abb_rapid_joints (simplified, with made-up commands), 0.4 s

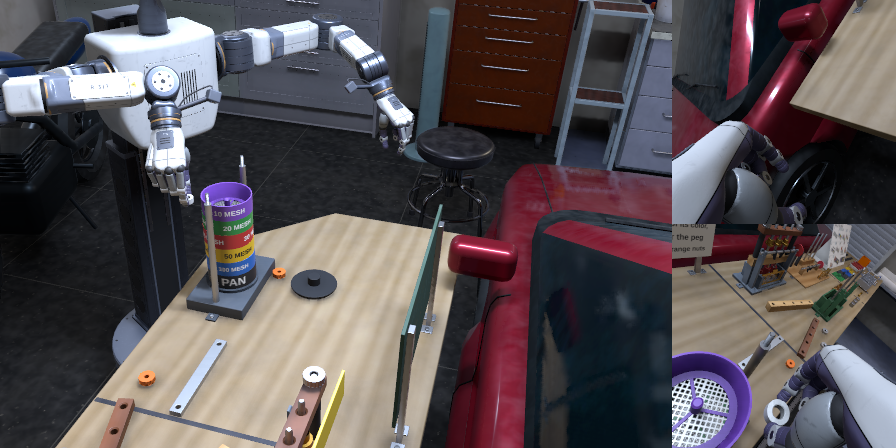R joints 116 51 -103 123 71 -93 110, 515 -219 254, 9 11 -99, 78 -63 0, 12, tips 15 26 125, 15 63 126, 6 44 66, -10 42 59, -21 41 54. L joints 94 94 -96 117 70 -56 32, 475 445 147, 0 0 -100, -100 -4 0, 22, tips 15 -21 125, 15 -73 126, 6 -44 74, -10 -40 66, -21 -39 60. Torso joints 682. Base. Camera 1562 -798 917, -61 59 -53, 68 73 3
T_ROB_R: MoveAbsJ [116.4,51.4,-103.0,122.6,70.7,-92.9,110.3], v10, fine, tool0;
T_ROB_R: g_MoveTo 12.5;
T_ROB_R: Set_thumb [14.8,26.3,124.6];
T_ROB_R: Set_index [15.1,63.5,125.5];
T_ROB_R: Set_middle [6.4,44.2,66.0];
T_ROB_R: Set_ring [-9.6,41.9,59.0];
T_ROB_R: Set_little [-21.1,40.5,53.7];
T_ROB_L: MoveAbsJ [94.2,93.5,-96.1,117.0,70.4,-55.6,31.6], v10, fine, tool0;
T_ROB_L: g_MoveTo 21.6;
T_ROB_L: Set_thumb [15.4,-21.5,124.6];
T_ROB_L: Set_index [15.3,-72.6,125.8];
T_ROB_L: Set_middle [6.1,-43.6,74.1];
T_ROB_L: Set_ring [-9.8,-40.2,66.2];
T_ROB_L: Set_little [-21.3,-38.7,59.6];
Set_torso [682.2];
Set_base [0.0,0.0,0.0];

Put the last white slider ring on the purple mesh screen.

T_ROB_R: MoveAbsJ [115.8,42.1,-101.1,116.1,72.1,-89.5,106.2], v200, fine, tool0;
T_ROB_R: g_MoveTo 0.0;
T_ROB_R: Set_thumb [16.2,32.9,123.4];
T_ROB_R: Set_index [16.2,56.8,124.6];
T_ROB_R: Set_middle [6.4,44.3,66.6];
T_ROB_R: Set_ring [-9.7,42.0,58.8];
T_ROB_R: Set_little [-20.7,40.5,53.9];
T_ROB_L: MoveAbsJ [94.1,93.5,-96.1,117.1,70.2,-55.6,31.8], v10, fine, tool0;
T_ROB_L: g_MoveTo 21.1;
T_ROB_L: Set_thumb [15.4,-21.2,124.7];
T_ROB_L: Set_index [15.3,-72.2,125.8];
T_ROB_L: Set_middle [6.1,-43.0,73.9];
T_ROB_L: Set_ring [-9.8,-40.1,66.2];
T_ROB_L: Set_little [-20.6,-38.9,59.1];
